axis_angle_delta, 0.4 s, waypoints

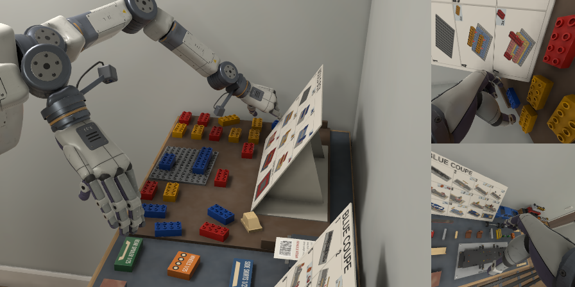R 621 -65 1224, 0 0 -100, 100 0 0, 96, tips 15 -12 123, 21 106 124, 4 106 125, -13 107 122, -28 104 102. L 256 901 936, -16 65 -74, -97 -23 0, 48, tips 15 -3 124, 15 -90 125, 6 -43 74, -10 -40 66, -22 -39 59. Base. Camera 1239 -589 1742, -56 70 -45, 77 63 2

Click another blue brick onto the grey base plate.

right position: 0.1 0.0 0.0
left position: 1.9 4.8 -1.1; rotation: 0.92 0.23 0.32 5.0; gripper: 4.8; thumb: 0.0 0.0 0.0; index: 0.0 0.0 0.0; middle: 0.0 0.0 0.0; ring: 0.0 0.0 -0.1; little: 0.1 0.0 -0.1
base: 0.0 0.0 0.0
